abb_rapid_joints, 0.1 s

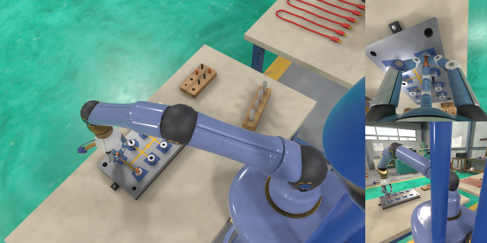R joints -33 58 -21 65 21 62 60, 612 220 920, -1 0 -100, 65 -76 -1, 9, tips 0 -13 147, 10 6 147, -12 7 147. Torso joints 587. Base. Camera -5 428 1965, 41 -36 -84, -76 -64 -10
MoveAbsJ [-32.6,57.8,-21.5,64.5,21.2,61.9,59.8], vmax, fine, tool0;
g_MoveTo 9.5;
Set_thumb [0.0,-12.6,146.7];
Set_index [10.2,6.0,146.6];
Set_middle [-11.9,6.9,146.7];
Set_torso [586.6];
Set_base [0.0,0.0,0.0];

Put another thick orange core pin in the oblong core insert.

MoveAbsJ [-32.6,57.6,-21.5,64.5,21.1,62.2,59.8], vmax, fine, tool0;
g_MoveTo 12.5;
Set_thumb [0.0,-13.8,146.5];
Set_index [12.2,7.0,146.6];
Set_middle [-13.9,7.8,146.7];
